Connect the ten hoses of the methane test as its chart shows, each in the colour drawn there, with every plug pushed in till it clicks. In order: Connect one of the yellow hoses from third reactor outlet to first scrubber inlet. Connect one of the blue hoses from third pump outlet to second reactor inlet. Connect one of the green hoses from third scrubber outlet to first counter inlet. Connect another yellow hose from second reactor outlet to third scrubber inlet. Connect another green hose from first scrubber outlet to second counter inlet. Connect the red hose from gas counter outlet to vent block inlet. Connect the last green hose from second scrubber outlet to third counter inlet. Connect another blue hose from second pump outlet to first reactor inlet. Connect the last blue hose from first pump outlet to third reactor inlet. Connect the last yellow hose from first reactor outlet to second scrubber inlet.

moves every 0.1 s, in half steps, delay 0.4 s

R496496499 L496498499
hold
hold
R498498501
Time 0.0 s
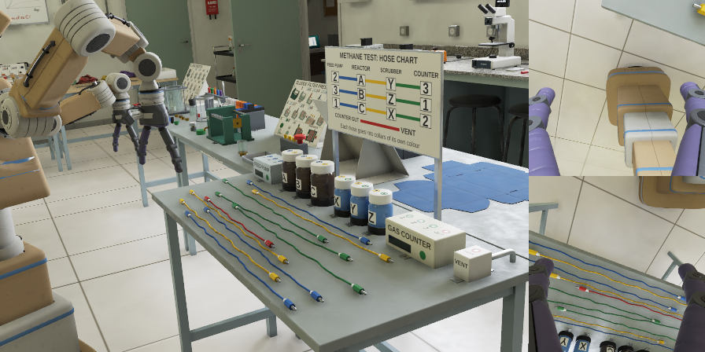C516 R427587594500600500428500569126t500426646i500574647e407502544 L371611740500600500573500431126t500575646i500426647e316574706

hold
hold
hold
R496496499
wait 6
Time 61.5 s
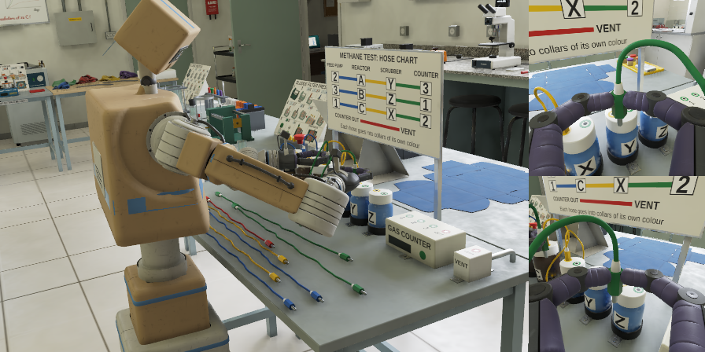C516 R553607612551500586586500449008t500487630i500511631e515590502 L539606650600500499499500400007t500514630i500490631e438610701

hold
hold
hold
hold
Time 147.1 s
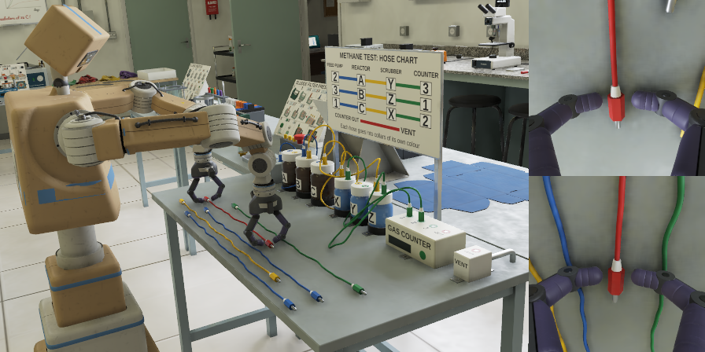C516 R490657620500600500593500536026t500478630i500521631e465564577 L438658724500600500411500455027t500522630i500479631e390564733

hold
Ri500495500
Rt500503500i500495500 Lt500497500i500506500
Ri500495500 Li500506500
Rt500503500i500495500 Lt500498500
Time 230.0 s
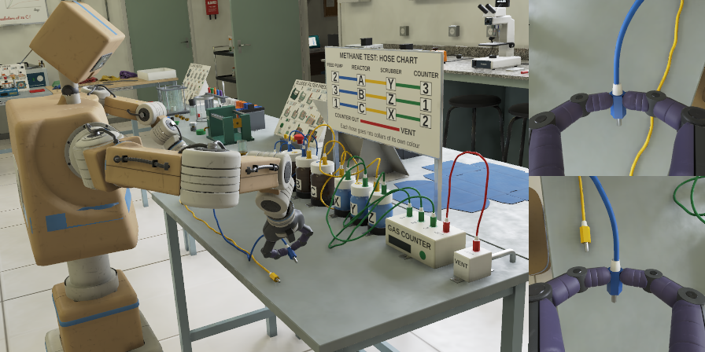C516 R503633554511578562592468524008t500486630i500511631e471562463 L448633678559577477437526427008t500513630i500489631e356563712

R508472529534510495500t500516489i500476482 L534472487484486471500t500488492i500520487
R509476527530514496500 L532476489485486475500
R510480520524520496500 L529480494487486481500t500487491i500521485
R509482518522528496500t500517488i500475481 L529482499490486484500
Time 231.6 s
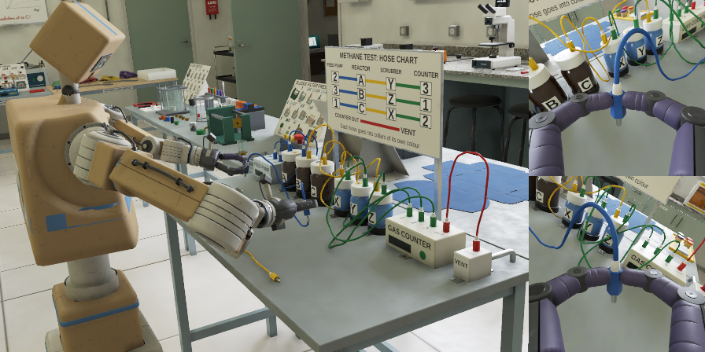C516 R516615575567518572573466440007t500486630i500510631e475582472 L478615675597524492488518402008t500513630i500489631e365579710

R511484520518536497500e443614598 L527486501493488489500
R513484519520536497500e423610597 L528484503493488489500
R515484517518536497500e414592604 L527486501493488488500
R514484515518536497500e420564611 L527484501493488488500
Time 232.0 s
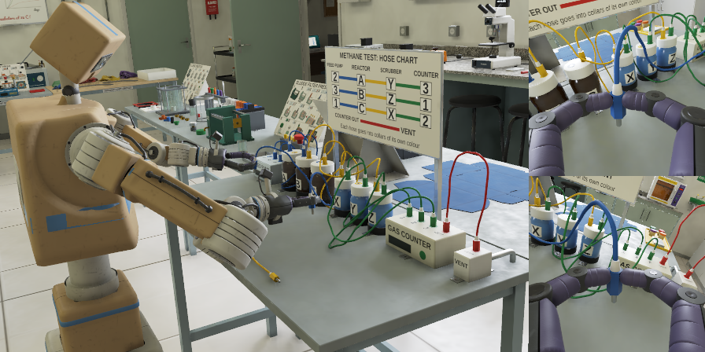C516 R520612578583510555556476421007t500486630i500510631e476599489 L485612676599515501499513401008t500513630i500489631e372583707

R514484515518534497500e432540607 L525486500493488489500
R512484515514530498500e445520597 L523488500494490491500
R507486512512524499500e461506577 L518488499496492493500
R504488507508516498500e475500552 L512490497497494495500
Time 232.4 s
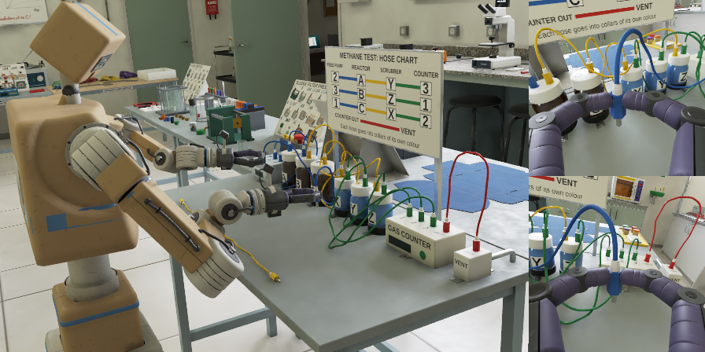C516 R523609582594503533533488407007t500487630i500510631e461621510 L492609676599507509508507401008t500513630i500489631e379588704

R502492501503508497500e486498526 L505494497
L501496498499498498500
hold
hold
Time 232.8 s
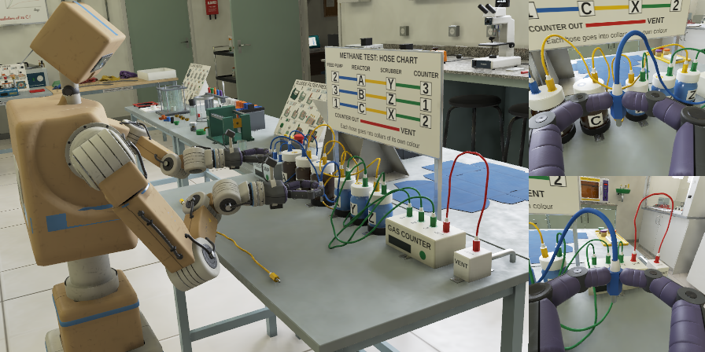C516 R526607585599501512512498401007t500487630i500510631e449627530 L497607677599501516515501401008t500513630i500489631e385591700

hold
hold
L499496496
L498496494
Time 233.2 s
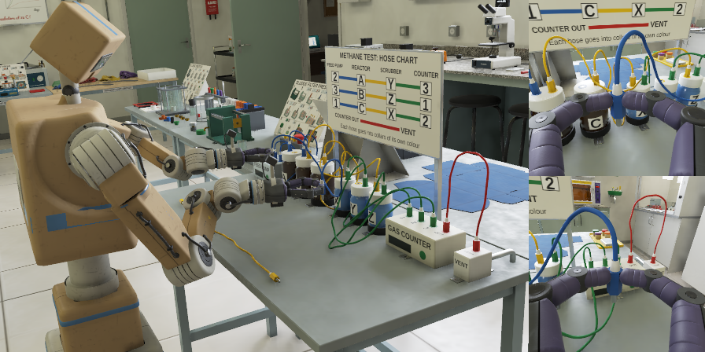C516 R527606585600500508508500400007t500486630i500510631e447627533 L498607677599500517517500401008t500513630i500489631e386592699

L498494494
hold
L499496496
hold
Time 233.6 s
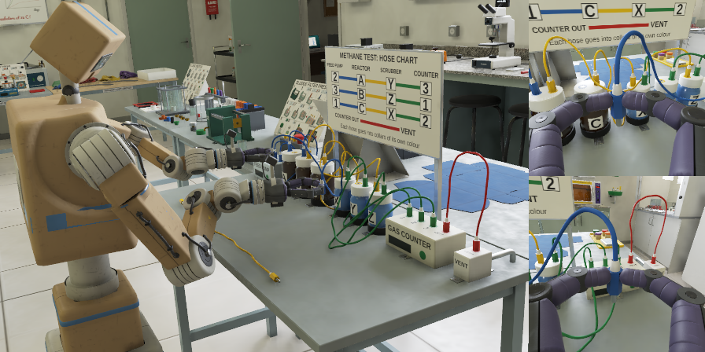C516 R527606585600500509509500400007t500486630i500510631e447627533 L498607677599500517517500401008t500513630i500489631e386592699

hold
B502504501
B505512503
B509522506
R499496504 B514531508
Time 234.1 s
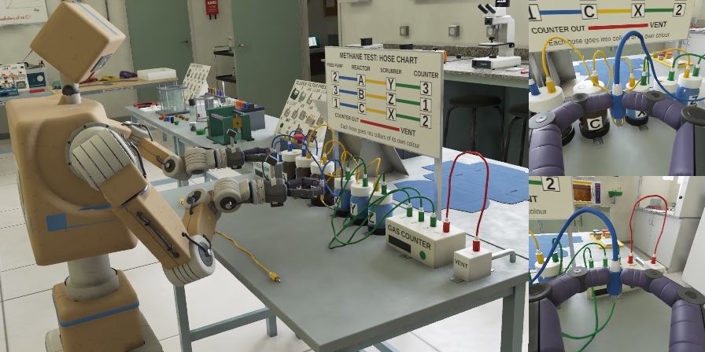C516 R527606585600500509509500400007t500486630i500510631e448627533 L498606677599500517517500401008t500513630i500489631e386592699

B517538510
B520546512
R496496499 B523552513
B525557515
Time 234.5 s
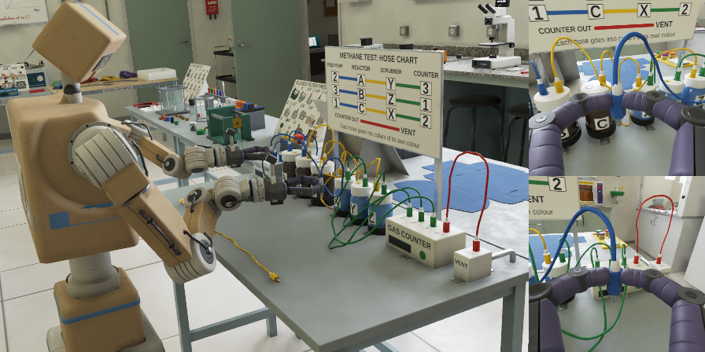C516 R526607592600500510510500400007t500486630i500510631e448627539 L497606683598500518518500402008t500513630i500489631e385592705

B526559516
B526560516
B526561516
B526560515
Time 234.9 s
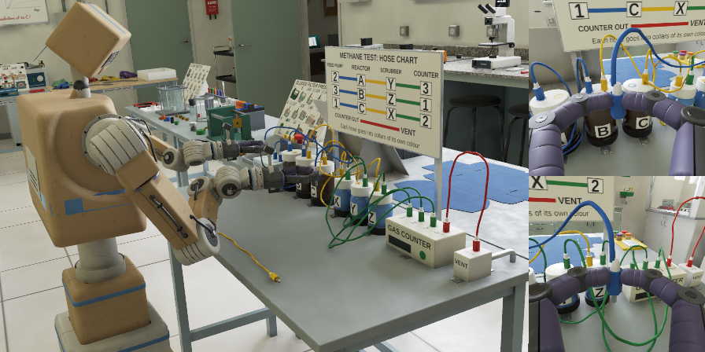C516 R525606619599500513513500401007t500486630i500510631e448627563 L492606709598500522522500402008t500513630i500489631e379592726

B525557515
B523553514
B519545512
B516538510
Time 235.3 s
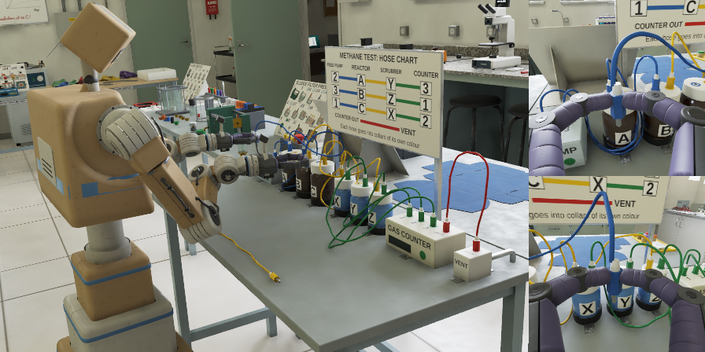C516 R521606654598500518518500402007t500486630i500510631e447627595 L483606743596500526526500404008t500513630i500489631e370592755

B513529507
B510521505
B505511503
hold
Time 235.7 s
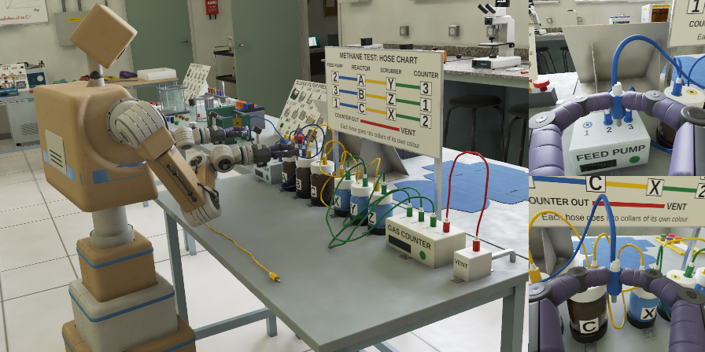C516 R516606686598500522522499402007t500486630i500510631e445627623 L475606773595500530530499405008t500513630i500489631e361592779

Rt500518486i500474480
hold
hold
L498498501
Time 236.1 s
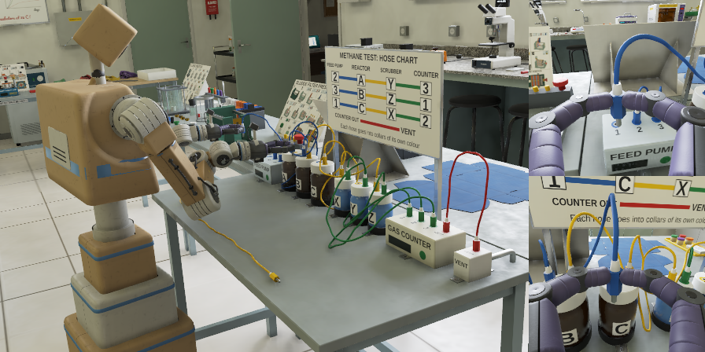C516 R514606699597500524524499403007t500486630i500510631e444627634 L471606785595500532532499405008t500513630i500489631e358592789

hold
R501498496 L501498496
R506498498 L506508498
R511500501e495500505 L511522503
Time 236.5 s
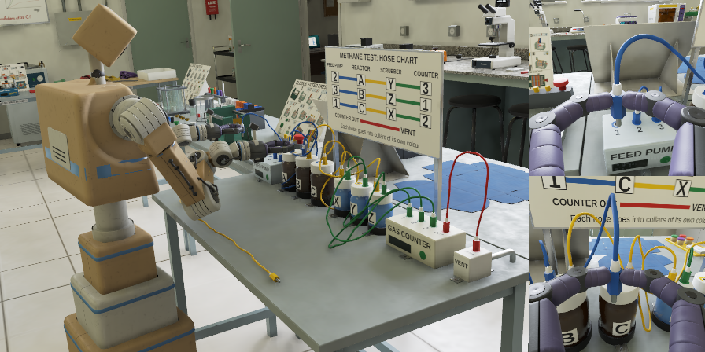C516 R514606698597500524524500403007t500486630i500510631e444627634 L471606784595500532532500405008t500513630i500489631e357592789

R520502507e490500509 L522542513
R530506513e493498512 L534560518
R537506513e497496513 L540560518
R540508512 L544552517e535538462
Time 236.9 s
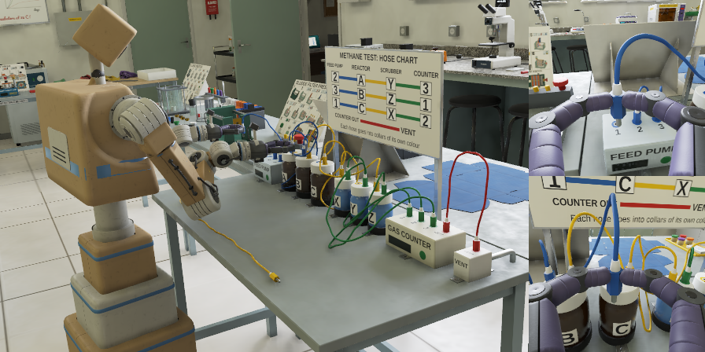C516 R515606698597500524524500403007t500486630i500510631e444626634 L472607784595500532532500405008t500513630i500489631e358593789

R542510511501500502500 L548538516e534540456
R544510509 L547522514501500502500e536530455
R541508508 L545512515e539520459
R537508507 L540510512e541514460
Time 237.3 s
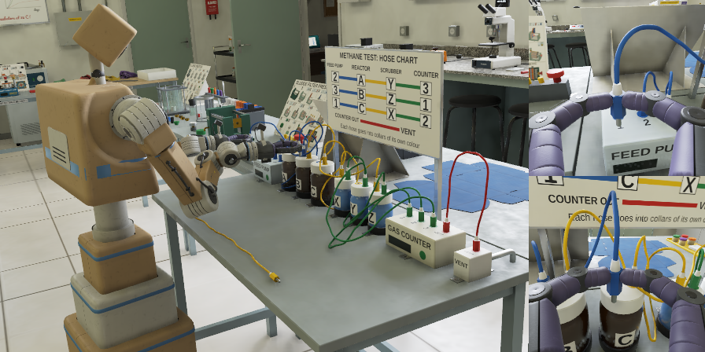C516 R521608701597500523523499403007t500486630i500510631e442626636 L479619788595499532532500405008t500513630i500489631e364598784

R528504505 L531506508e536508465
R517500502 L520502505e526504474
R506498498
L499496498
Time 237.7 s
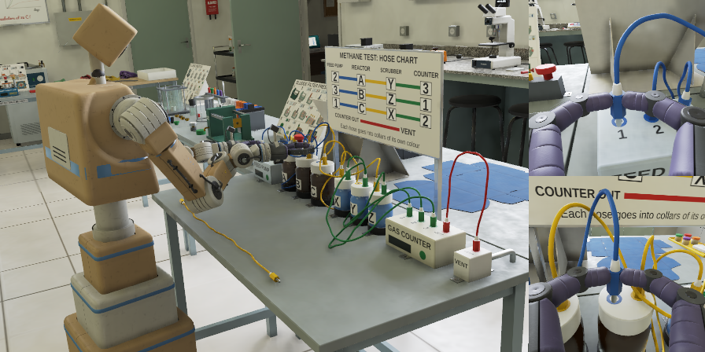C516 R531611704597500523523500403007t500486630i500510631e446624639 L490626793595500532532500405008t500513630i500489631e371605774

Lt500483488i500527478
R499498498
R499498498
hold
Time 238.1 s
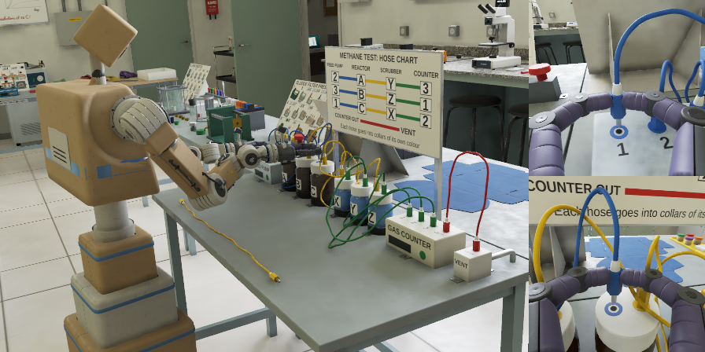C516 R536612705597500523523500403007t500486630i500510631e448622639 L495628794595500532532500405008t500513630i500489631e376606770

hold
R496496499 L498496501
R496496501 L496496501
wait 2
L498496499
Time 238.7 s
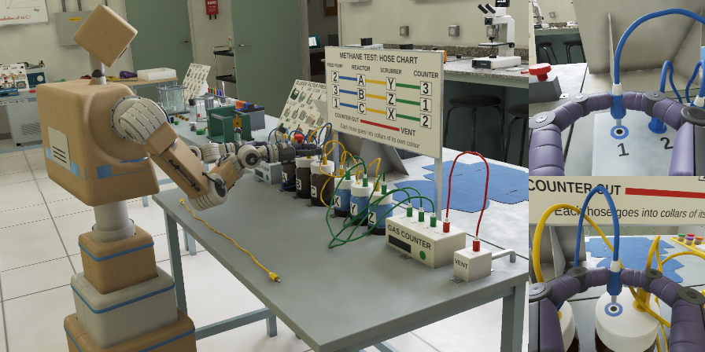C516 R536612705597501523523500403007t500486630i500510631e448622639 L495627794595500532532500405007t500513630i500489631e376606770

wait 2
R499502496 L499500496
R498506494 L498504494
R498506494 L498504494e504510484
R499504496 L499502496e504510484
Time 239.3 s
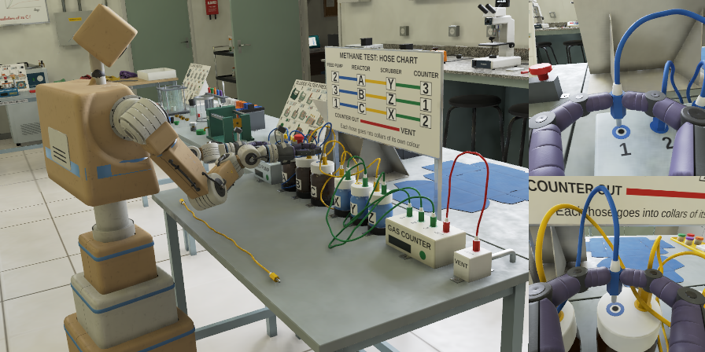C516 R535612705597501523523500403007t500486630i500510631e448622640 L495627795595500532532500405007t500513630i500489631e376606770

R499506498 L499504496
R499508498 L498506499
R498510499 L498510499
R498514499 L497512497
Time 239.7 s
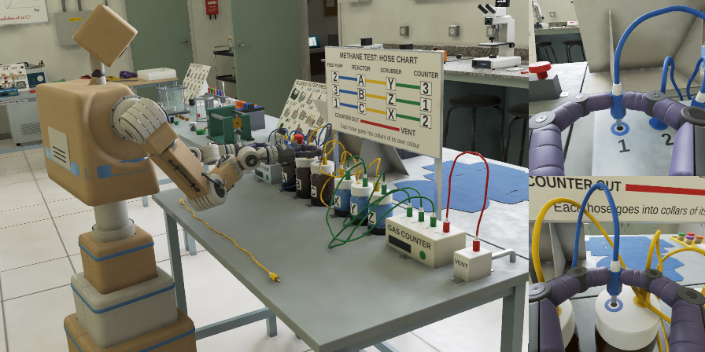C516 R535614705597500523523500403007t500486630i500510631e448623639 L495629794595500532532500405007t500513630i500489631e376607769

R497518497 L497516497
R498522499 L498522499
R499522498 L498522499
R498524499 L498524499
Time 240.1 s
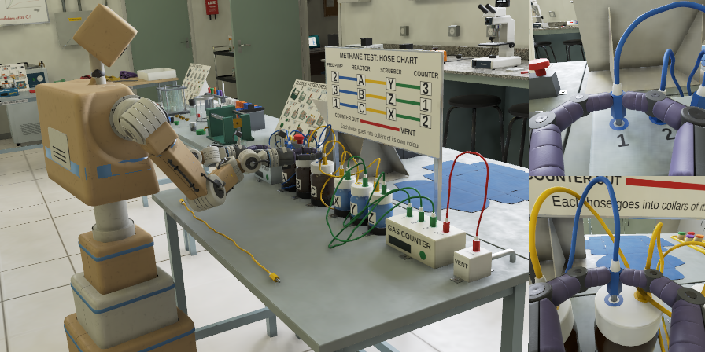C516 R535616705597500523523500403007t500486630i500510631e447623639 L495631794595500532532500405007t500513630i500489631e377609766

R499522498499500502500
R499514498 L498516499t500482487i500527479
R498502499t500519487i500472479 L498502499
R498494499 L498494499
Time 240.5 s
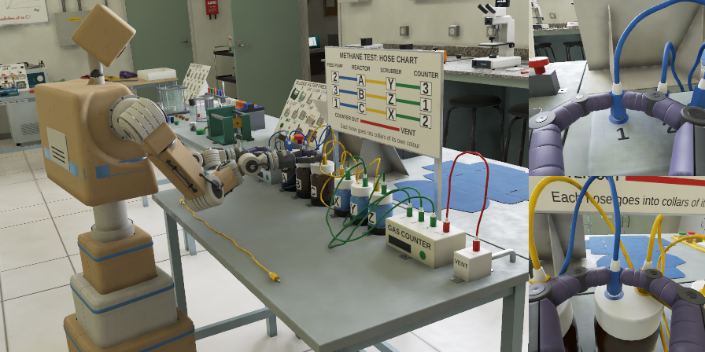C516 R535618705597499523523501403007t500487630i500510631e446623639 L495633794595498532532500405007t500513630i500489631e379609763

L498492499
R497494497
hold
hold
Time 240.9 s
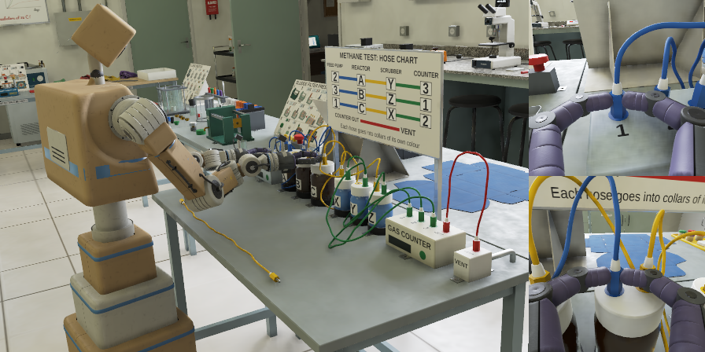C516 R535619705597500523523500403007t500487630i500511631e446623639 L495634794595500532532500405007t500513630i500489631e379610763

hold
Rt500519486 Lt500486491i500521486
Rt500513491i500480485 Lt500495497i500508496
Rt500501498i500496495 Lt500501500i500499500
R499494498t500493499i500509499 Lt500503500i500497500
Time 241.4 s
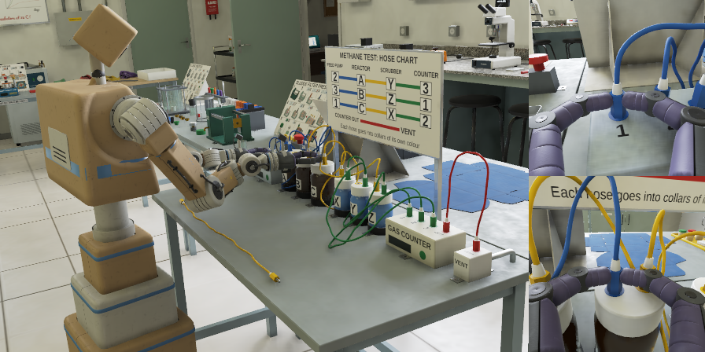C516 R535619705597500523523500403007t500487631i500510631e446623639 L495634794595500532532500405007t500513630i500489631e378610764

Rt500491499i500511499 Lt500505500i500495500
Rt500491500i500513500 Lt500510501i500489500
Rt500496500i500507501 Lt500509500i500492500
Ri500502500 Lt500504500
Rt500501500 Lt500500499
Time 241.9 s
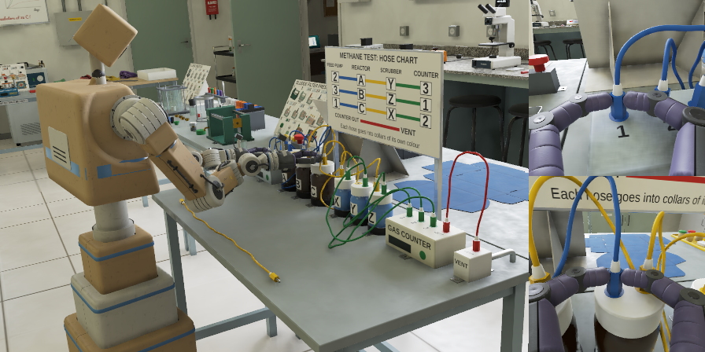C516 R535618705597500523523500403013t500484630i500513630e446623639 L495633794595500532532500405011t500515630i500487631e378610765

Lt500498500
hold
Lt500499500
hold
R497496497
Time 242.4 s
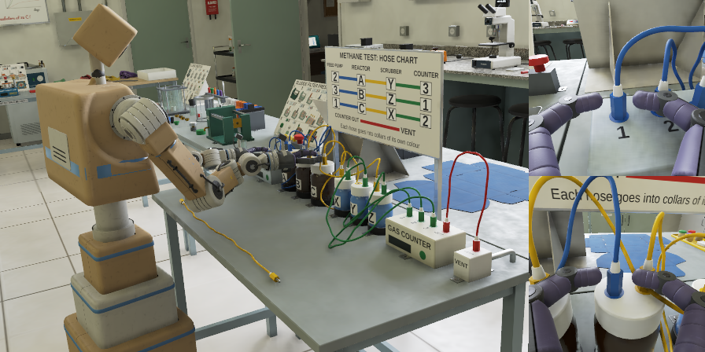C516 R535618705597500523523500403027t500478630i500522630e446623639 L495633794595500532532500405027t500522630i500479631e378610764

R495496497 L495496497
R493498498 L493496496
R489496497 L488496495
R480494493 L477494492
R468494490 L466492490
R459494486498498499500 L457490487500502500500
R454494483496492499500e492516469 L450492484503504503500
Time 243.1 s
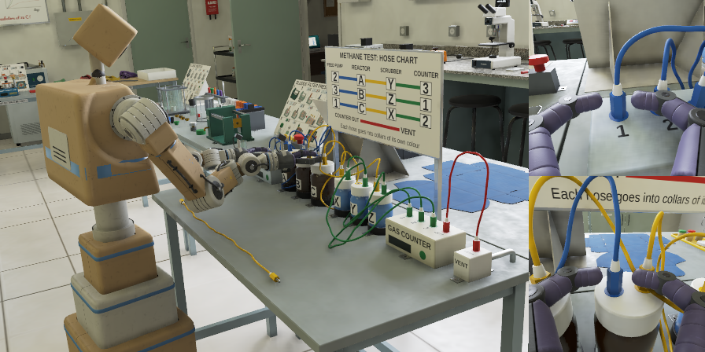C516 R535618705597500523523500403027t500478630i500522630e446624639 L495633794595500532532500405026t500522630i500479631e377610765

R457494480493486498500e502518448 L449488489506508507500
R467496476491480498500 L453488494509514510500
R477498475487472497500 L456488499510518514500
R484498477482468496500 L460486505511520518500
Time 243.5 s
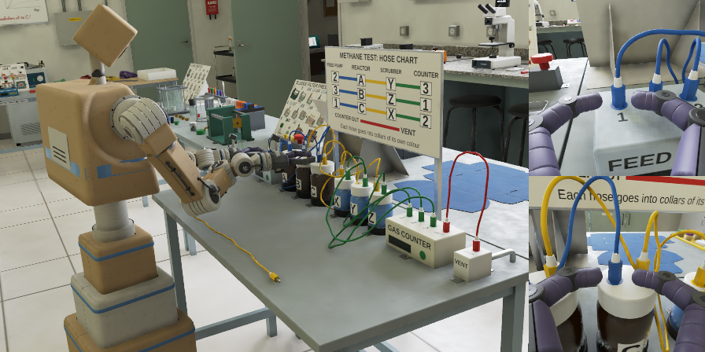C516 R529618703597500524524499403027t500478630i500522630e443626636 L488633792595501532532500405026t500522630i500479631e369611770

R486498477482466496500 L462486506513520517500
R485500475482464496500 L462488506513522519500
R485498475482464496500 L462486504513522519500
R487498475482466496500 L462486504511520518500
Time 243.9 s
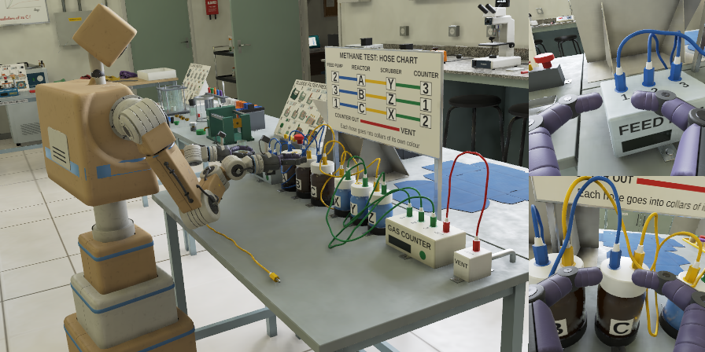C516 R521617699592502539539492408027t500478630i500522630e444630621 L478631791597507524523508403026t500522630i500479631e357608780

R487500475481464497500e555434403 L462486506511520518500
R486498477481464499500e555424413 L464486505513522519500
R486498477483464498500e548420425 L462486506513522519500
R487498476483464498500 L462486506511520520500
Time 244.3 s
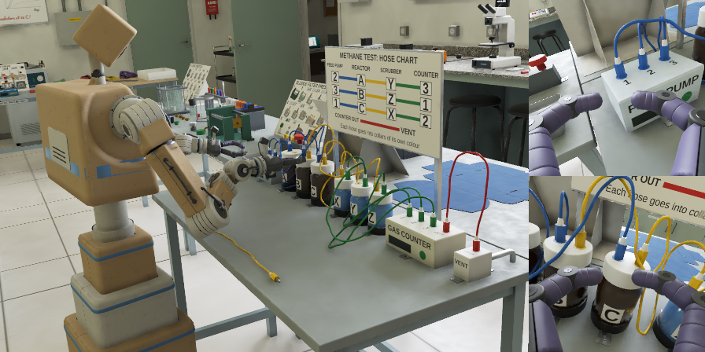C516 R517618695580506560560479423027t500478630i500522630e452626599 L470629792598518510507519402026t500522630i500479631e347598789

R487498476481464499500 L462486506511520520500
R487498476481464499500 L462488506511520520500
R488498478481464499500 L462488506511520518500
R488498478481464499500 L462486506511520518500
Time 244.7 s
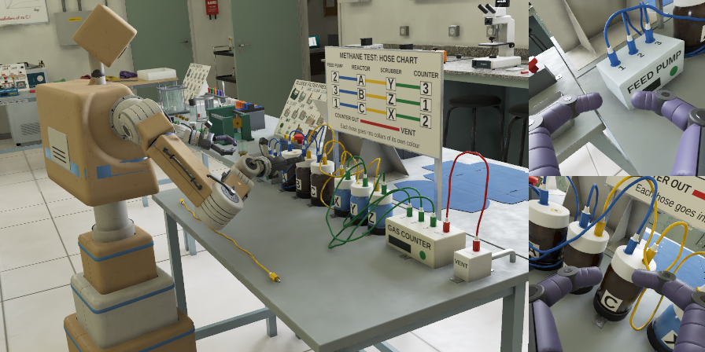C516 R514618691562514577576468444027t500478630i500522630e462611580 L461627793595531498489529405026t500522630i500479631e340588794

R488498478481466499500 L464486505513520519500
R488498478481466499500 L464486505513520519500
R489498476481466499500 L464488504511520520500
R489498474479468499500 L463490502511518520500
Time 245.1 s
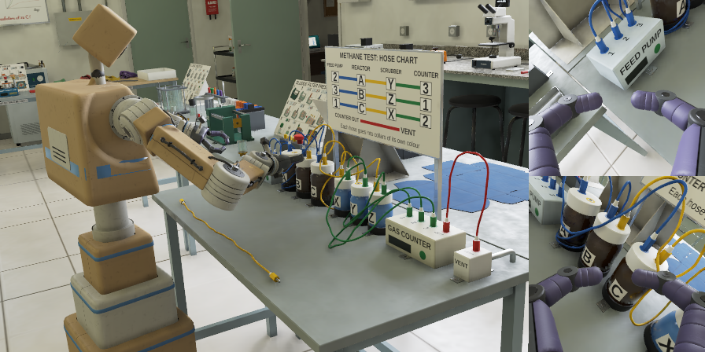C516 R510619686541525588587460471027t500478630i500522630e468596570 L453625794589545488471534411026t500522630i500479631e336580797

R491502473475474498500 L463496500510516522500
R492506469471480500500 L462500496511514524500
R495512464467486501500 L462506489511510526500
R496514462463492500500 L461512488512508528500
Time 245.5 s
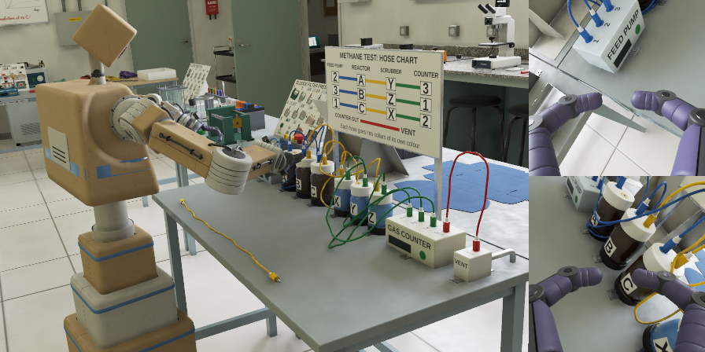C516 R507620682519538591590457499027t500478630i500522630e471587567 L445624795579558480453537420026t500522630i500479631e335573798

R496514462461494500500 L461514488512506528500
R496516462461494500500 L461514486512506528500
R498516461460496498500 L461516486512506530500
R498516463460496498500 L461514486512506530500
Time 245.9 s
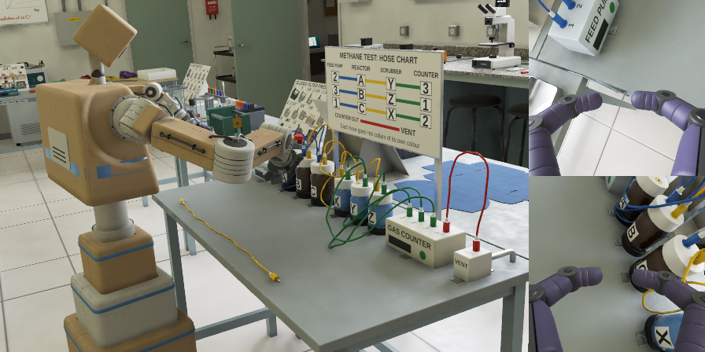C516 R505622675505556583589459522027t500478630i500522630e474581568 L436625794566572479439534428026t500522630i500479631e336567798

R496518462461494500500e529476546 L461514486512506528500
R494518462461494500500e529466548 L461516486512506528500
R496516462458494499500e528464549 L461516486512506528500e543474497
R496518464460496498500e524460550 L463516485510506528500e541468491
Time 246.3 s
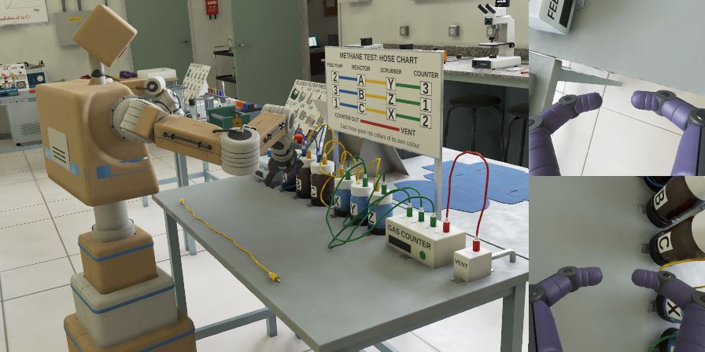C516 R504627666502577564587467536027t500478630i500522630e478578574 L427629792548586483430526434026t500522630i500479631e340564798

R496518464460496498500e522448550 L461514486512506528500e541470491
R496518464460494498500e518446553 L459514486512506528500e544474488
R495516466465496499500e515450554 L463512487511506526500e541478489
R496514470468496498500e511460549 L470510489508504523500e542476487
